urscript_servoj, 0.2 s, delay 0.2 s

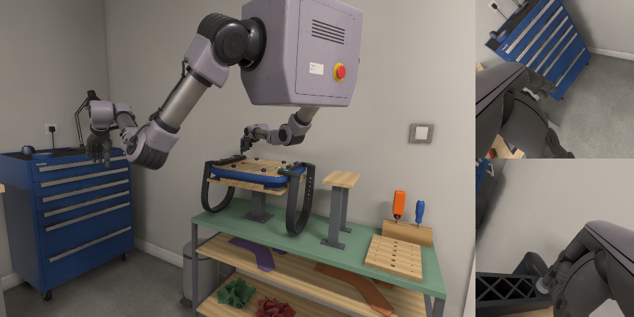R joints 37 6 56 2 -36 8, 747 -342 1033, 36 1 -93, 92 -15 36, 0, tips 21 44 80, 20 45 124, 5 43 75, -11 40 66, -27 38 60. L joints 24 24 90 24 -77 0, 594 423 1066, 0 0 -100, -100 0 0, 96, tips 15 12 123, 26 -105 124, 5 -106 125, -16 -106 122, -40 -102 103. Torso joints 613. Base. Camera -519 555 1263, 81 -55 -17, -56 -83 2
servoj([0.6505, 0.1056, 0.9852, 0.0264, -0.6277, 0.1406]) # right
rq_move(255) # right
set_thumb([0.021, 0.044, 0.080]) # right
set_index([0.020, 0.045, 0.124]) # right
set_middle([0.005, 0.043, 0.075]) # right
set_ring([-0.011, 0.040, 0.066]) # right
set_little([-0.027, 0.038, 0.060]) # right
servoj([0.4145, 0.4232, 1.5736, 0.4226, -1.3414, 0.0023]) # left
rq_move(0) # left
set_thumb([0.015, 0.012, 0.123]) # left
set_index([0.026, -0.105, 0.124]) # left
set_middle([0.005, -0.106, 0.125]) # left
set_ring([-0.016, -0.106, 0.122]) # left
set_little([-0.040, -0.102, 0.103]) # left
set_torso([0.613])
set_base([0.000, 0.000, 0.0000])

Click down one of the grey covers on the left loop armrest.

servoj([0.6351, 0.1016, 0.9466, 0.0183, -0.5991, 0.1445]) # right
set_index([0.020, 0.048, 0.125]) # right
servoj([0.4087, 0.4288, 1.5824, 0.4266, -1.3455, 0.0057]) # left
set_torso([0.612])
set_base([0.000, 0.000, 0.0001])
